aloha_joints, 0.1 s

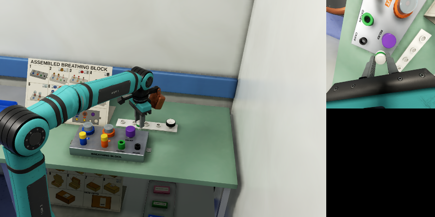R joints 44 -3 105 0 77 22, 469 -393 937, 1 0 -100, 91 41 1, 29. Base. Camera -713 -251 1845, 80 -17 -57, -16 -98 5
[0.769, -0.046, 1.833, 0.007, 1.346, 0.376, 0.26, 0.000, 0.000, 0.000]

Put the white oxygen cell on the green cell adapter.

[0.756, -0.159, 1.950, 0.003, 1.346, 0.324, 0.22, 0.000, 0.000, 0.000]
